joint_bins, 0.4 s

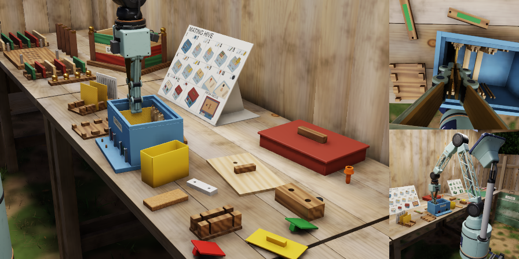R joints 32 17 128 0 34 11, 491 -288 118, 1 -1 -100, -67 -74 0, 2. Torso joints 46. Base. Camera -807 -1092 634, 84 39 -37, 42 -91 0

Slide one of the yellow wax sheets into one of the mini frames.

128 128 128 127 127 130 25 128 128 128 128
